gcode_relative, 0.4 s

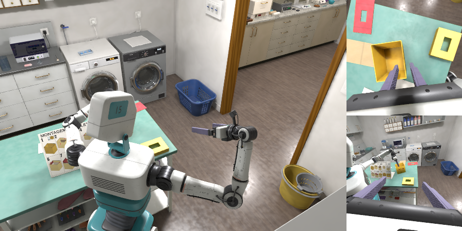R 293 -361 510, 46 77 -45, 75 -61 -27, 128. L 570 279 178, 17 -6 -98, -34 -94 0, 40. Base. Camera -697 -504 1348, 76 23 -61, 30 -95 1

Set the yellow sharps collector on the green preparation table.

T2 G91 G1 X-0.6 Y-0.2 Z-34.1
